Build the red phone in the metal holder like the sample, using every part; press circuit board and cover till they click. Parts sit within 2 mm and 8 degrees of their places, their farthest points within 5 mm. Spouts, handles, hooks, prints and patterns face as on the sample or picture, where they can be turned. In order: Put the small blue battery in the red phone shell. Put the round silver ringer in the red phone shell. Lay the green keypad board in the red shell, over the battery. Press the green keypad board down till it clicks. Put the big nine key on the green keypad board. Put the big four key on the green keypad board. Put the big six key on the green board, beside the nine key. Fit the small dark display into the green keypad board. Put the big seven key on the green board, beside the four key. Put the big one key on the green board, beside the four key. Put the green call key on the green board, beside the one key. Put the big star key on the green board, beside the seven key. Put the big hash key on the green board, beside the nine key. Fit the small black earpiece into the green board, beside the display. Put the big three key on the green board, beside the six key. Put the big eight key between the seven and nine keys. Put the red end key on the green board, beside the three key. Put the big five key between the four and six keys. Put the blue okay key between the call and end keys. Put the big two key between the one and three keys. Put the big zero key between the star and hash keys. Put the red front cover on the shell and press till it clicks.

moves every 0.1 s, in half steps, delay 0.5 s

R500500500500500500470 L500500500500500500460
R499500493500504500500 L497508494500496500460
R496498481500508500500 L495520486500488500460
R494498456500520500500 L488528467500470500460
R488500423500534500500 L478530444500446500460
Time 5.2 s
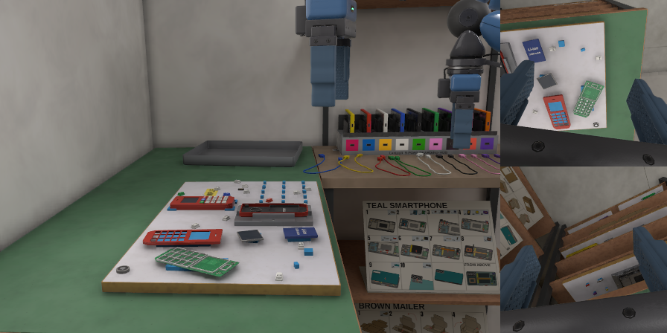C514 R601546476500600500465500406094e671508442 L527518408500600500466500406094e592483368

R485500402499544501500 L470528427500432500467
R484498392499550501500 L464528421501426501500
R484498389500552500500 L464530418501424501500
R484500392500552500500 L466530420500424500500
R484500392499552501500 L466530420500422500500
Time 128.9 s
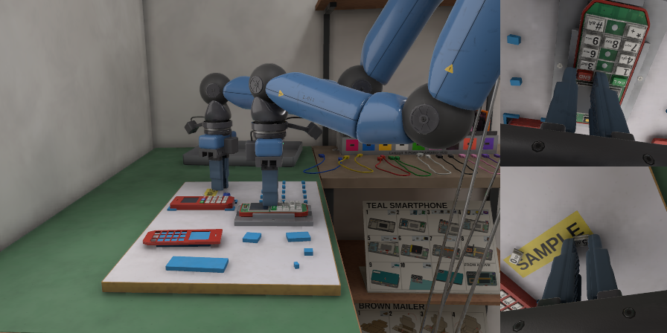C514 R479578518500600499546501589012e559519508 L508573471500600500491500400017e567524418

R530480456500564500500 L538496421500484500500
R533490450500570500500 L544500409500482500500
R533496450499574499500 L545500405500480500500
R531500451499576499500 L545500405500480500500
R533500453499574499500 L545502405499480499500
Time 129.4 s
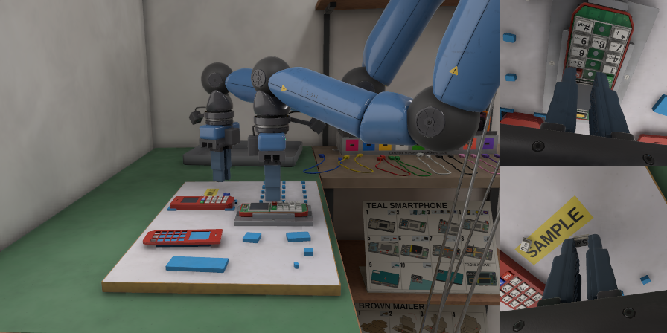C514 R481571515500600500560500580012e560520507 L510570467500600500495500400020e568525416

R533500453500574500500 L544502409499480499500
R531500451500576500500 L538500418500482500500
R531500451500576500500 L526500443500488500500
R531500451499574499500 L515500469497494500500
R533500453499574499500 L506500489497498500500
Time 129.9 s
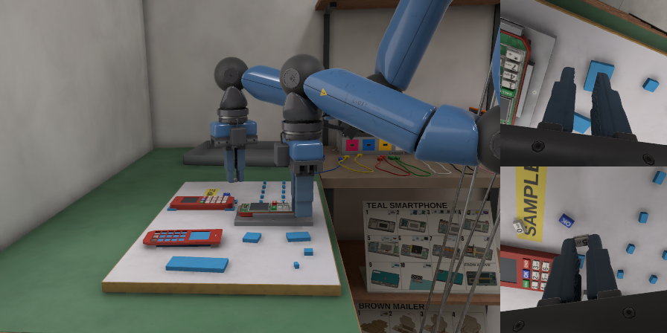C514 R490569502500600500597500523012e568524503 L522569441500600501514501401020e585530400

R530500453500576500500
R531502451500576500500
R533500450499574499500
R534500452499574499500
R533498453500574500500
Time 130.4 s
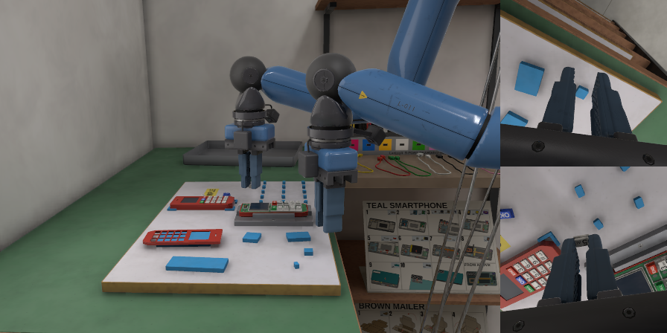C514 R499569488500600500588500453012e576527499 L529569425500600500525500403020e599530392

R530500456499572501500
R527502458499564501500
R519502471499546499500
R510504485499526499500
R504506493
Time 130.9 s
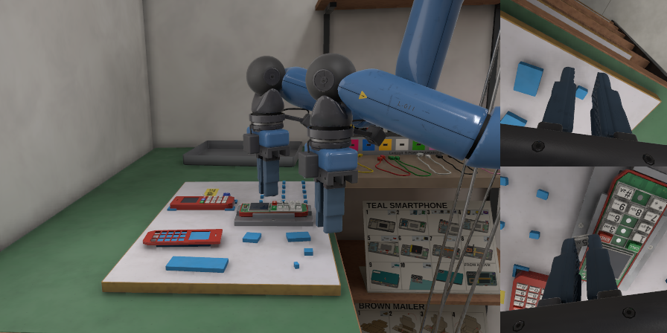C514 R508569474500600500535500406012e582528497 L529569425500600500525500403020e599530392

R501504499500502500500
R500502500
hold
hold
R500502500
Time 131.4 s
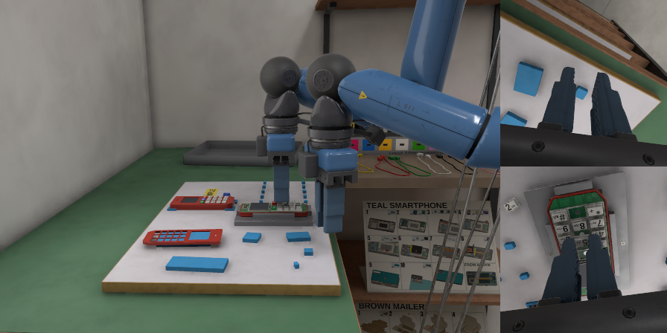C514 R513570466500600500492500400012e585529496 L529569425500600500525500403020e599530392

R499506501
R501508501
hold
R500502500
hold
hold
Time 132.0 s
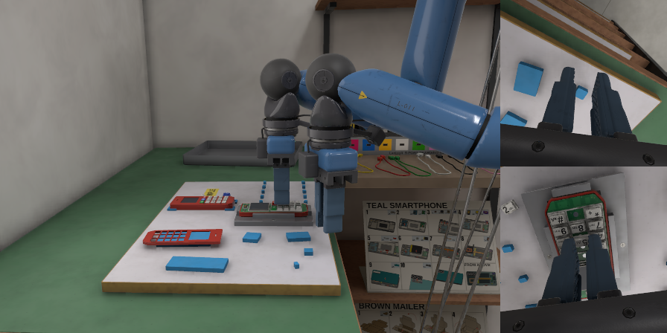C514 R513571466500600500492500400012e585529496 L529569425500600500525500403020e599530392

R500498500
hold
hold
R500500500
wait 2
R501500501
R501498501
hold
R500500500
R500502500
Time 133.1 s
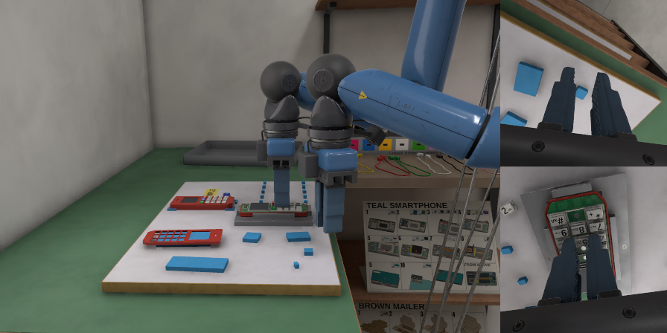C514 R513572466500600500492500400012e586529496 L529569425500600500525500403020e599530392

hold
hold
R500500500500500500510
R500500500500500500505
hold
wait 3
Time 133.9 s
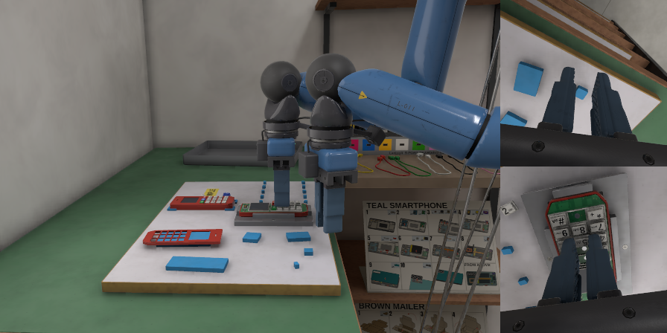C514 R513572466500600500492500400012e586529496 L529569425500600500525500403020e599530392

hold
hold
R500494500
R497488503500498500503
R487486515500488500500
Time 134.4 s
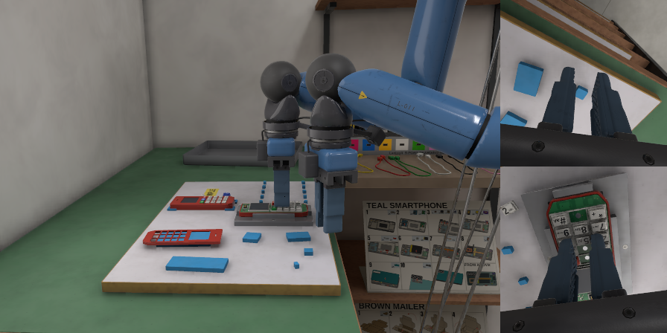C514 R513572466500600500492500400017e586529496 L529569425500600500525500403020e599530392

R475490532500474500500
R456494555500452500500
R440498576500436500500
R432500586500428500500
R429500586501426501500
R429500586501426501500
R434504584501428501500
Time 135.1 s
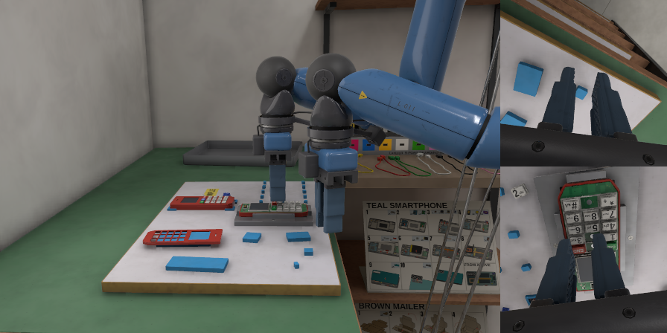C514 R510570470500600500502500400020e584529496 L529569425500600500525500403020e599530392

R444512569501440501500
R460518548501456501500
R478516526501476501500
R494512508
R500506500
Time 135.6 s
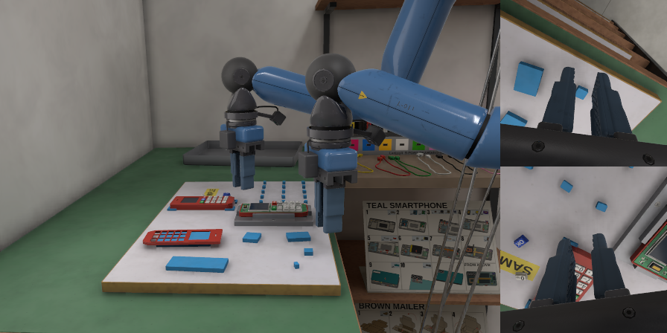C514 R492570493500600499564499423020e570525500 L529569425500600500525500403020e599530392

R501502499
hold
hold
R500504500
R500510500
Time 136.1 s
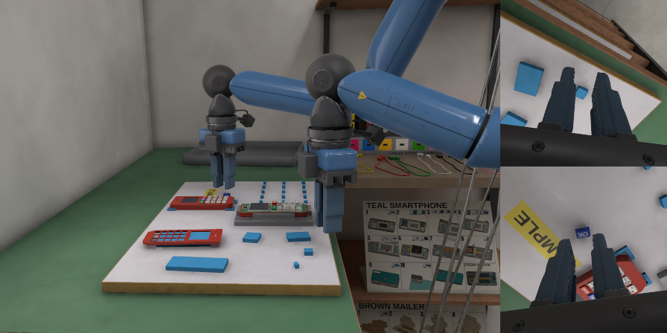C514 R483574505500600500586500449020e563522503 L529570425500600500525500403020e599530392

R500514500
R500512500
R501510499
R500510500
R500506500
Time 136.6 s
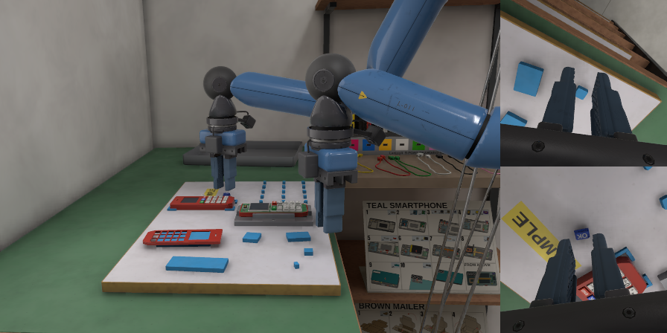C514 R483574504500600500586500449020e563522503 L529569425500600500525500403020e599530392

hold
hold
R500500500500500500489
hold
hold
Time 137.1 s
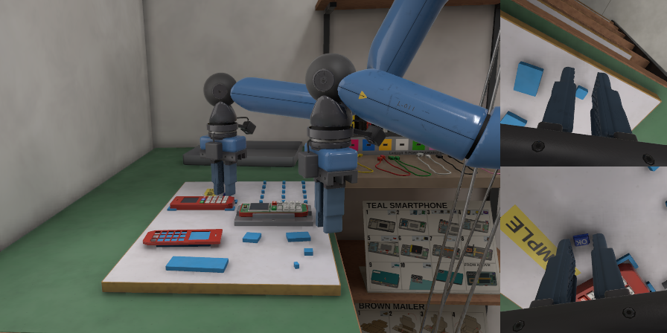C514 R483578504500600500586500449020e563522503 L529569425500600500525500403020e599530392

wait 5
R503490500
R504480496500502500500
R512468481500516500500
R524462461500532500500
R539470439500552500500
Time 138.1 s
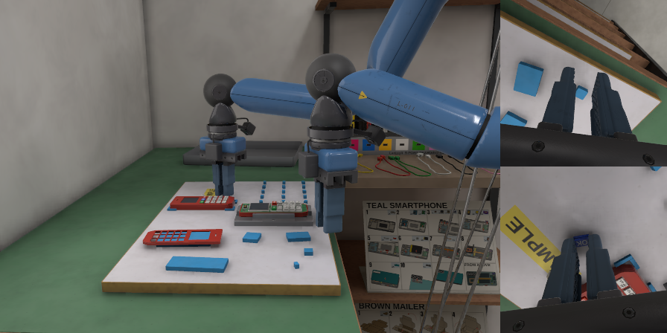C514 R483578504500600500586500449012e563522503 L529569425500600500525500403020e599530392

R553484420499568499500
R558492410499576499500
R558498410500578500500
R557500411500576500500
R553502417499572499500
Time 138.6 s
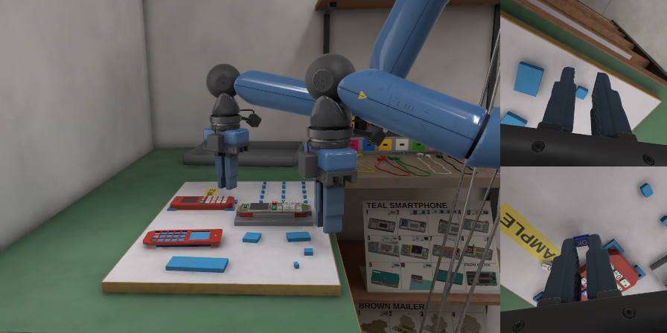C514 R486572500500600500579500439012e565523502 L529570425500600500525500403020e599530392

R539504439499554499500
R524506464499532499500
R510506482497514500500
R503506494
R500504500500500500500
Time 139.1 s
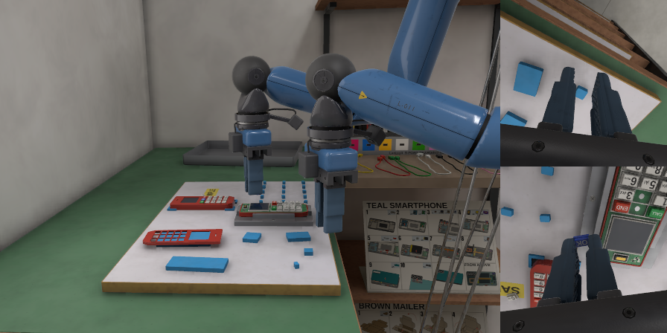C514 R501569476499600501521501402012e577527496 L529569425500600500525500403020e599530392

hold
hold
R500502500
R501506501500502500500
R501506501
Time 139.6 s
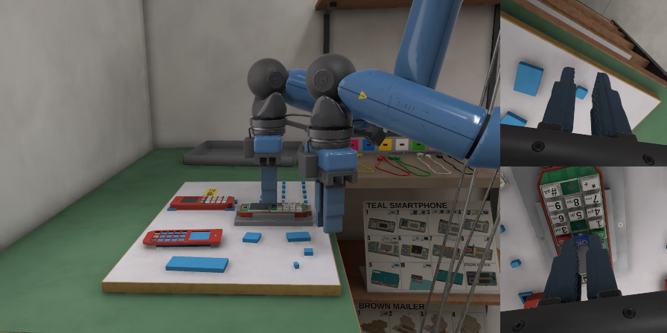C514 R507571466500600500492500400012e581528494 L529569425500600500525500403020e599530392

hold
hold
R500500500
hold
hold
R500500500500500500505
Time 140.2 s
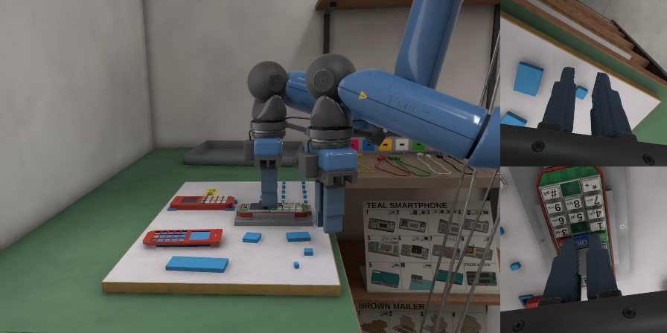C514 R507572467500600500492500400012e581528494 L529569425500600500525500403020e599530392

hold
hold
hold
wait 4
R500494500
R500490503500500500503
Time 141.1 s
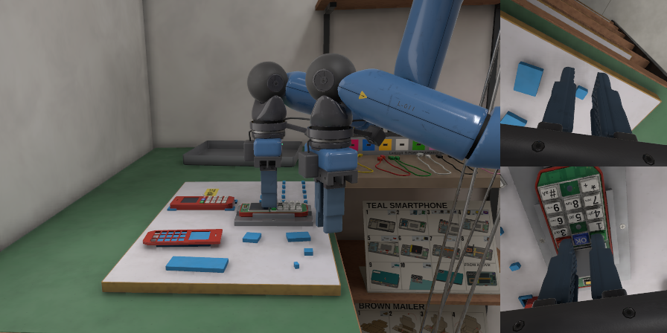C514 R507572467500600500492500400017e581528494 L529569425500600500525500403020e599530392

R495488513500498500500
R491488528500494500500
R481492556500490500500 L500500511
R473496580500484500500 L498500527
R469500592500482500500 L494500558
R469500598500482500500 L493500589
R467500599500482500500 L491498604
R466500598501482501500 L491498610
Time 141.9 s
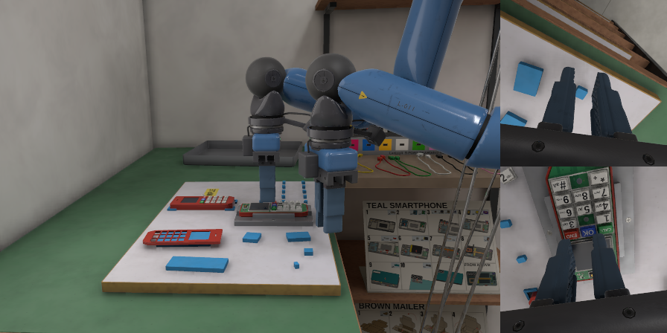C514 R506570470500600500494500400020e580528495 L529569425500600500525500403020e599530392

R467500597501482501500 L491500610
R467498597503480500500 L491500610
R469498598501480499500 L491500610
R467500597500482500500 L492500606
R470500591501484501500 L493506586
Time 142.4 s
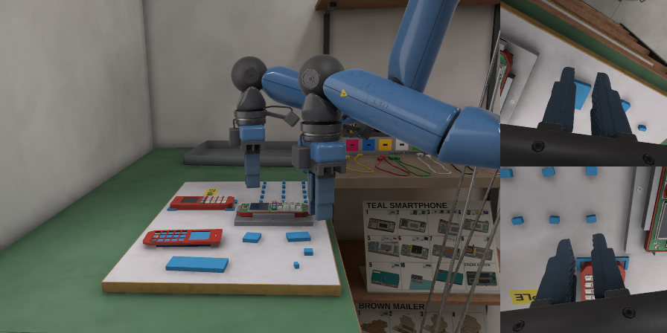C514 R498569495500600499510499401020e576527501 L528570443500600499525499403020e590531397

R473498583501484501500 L495512559
R481498556501488501500 L498514530
R491498528 L500510508
R497498508 L500504500
hold
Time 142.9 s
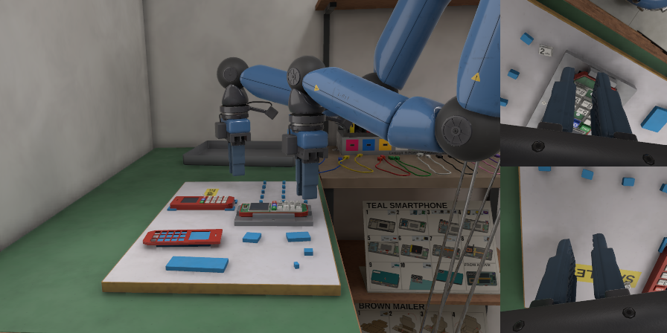C514 R489570522501600499528499404020e566523509 L526570474500600499525499403020e576527414

hold
R500500500500498500500
L500500500
hold
L500500500500500500480
